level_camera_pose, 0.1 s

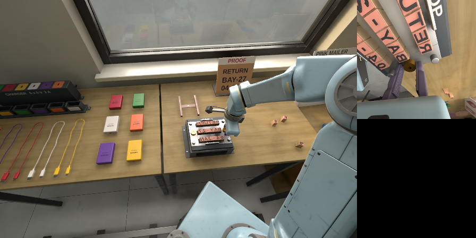R 210 544 336, 0 100 1, 11 -1 99, 27. Base. Camera 628, 0 82 57, 100 0 0
R552636334500600501511499599027 B500500500

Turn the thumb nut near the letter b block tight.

R551636334500600501461499592027
